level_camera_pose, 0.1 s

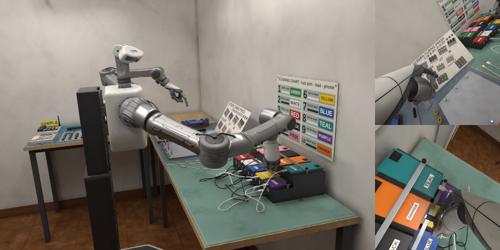R 333 521 1289, -6 75 66, 5 66 -75, 0, tips 19 44 122, 20 58 124, 7 48 72, -11 45 64. L -88 350 1951, 0 100 0, -100 0 -1, 0, tips 27 -86 102, 31 -119 131, 6 -43 70, -10 -41 63. Base. Camera 633, -1 24 97, 100 5 0
R583630572494575566505566425000t500500500i500500500m500500500r500500500 L478588738500600500400500499000t500500500i500500500m500500500r500500500 B500500500

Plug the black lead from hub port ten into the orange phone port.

R584630573494575566505566425000t500504498i500496498 Lt500501501m501500499
